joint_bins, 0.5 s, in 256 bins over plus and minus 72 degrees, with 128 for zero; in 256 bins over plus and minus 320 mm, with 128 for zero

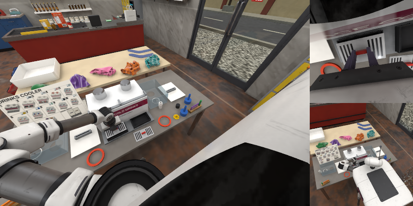R joints -53 103 122 118 104 51 112, 688 25 71, 17 1 -98, 1 -100 0, 31. Torso joints 671. Base. Camera 238 -40 741, 58 -34 -74, -51 -86 0

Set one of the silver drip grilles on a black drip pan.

130 124 131 125 132 127 127 0 128 128 128 128
